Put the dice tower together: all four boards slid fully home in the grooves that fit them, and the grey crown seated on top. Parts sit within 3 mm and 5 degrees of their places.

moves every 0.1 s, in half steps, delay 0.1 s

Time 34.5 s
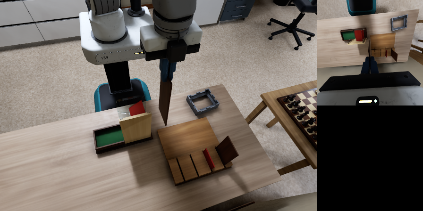C558 R508583323502600494595499530003e465499403

R435474556
R457502537500500500500
R479520517
R495520505
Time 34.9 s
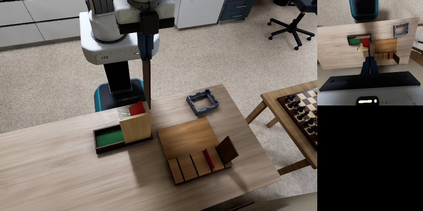C558 R496580333503600493595499530003e457495417

hold
R500500500
hold
hold
hold
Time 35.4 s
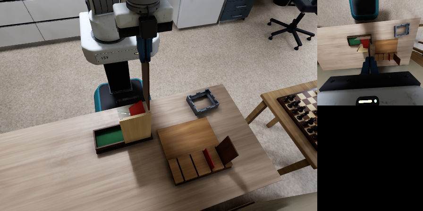C558 R496582333503600493595499530003e457495417

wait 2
R498506500
R496510499
R498514499
R500512500
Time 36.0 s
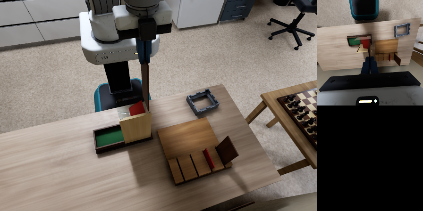C558 R496583333503600493595499530003e457495417

R499510502
R497508505
R497508505
R500508500
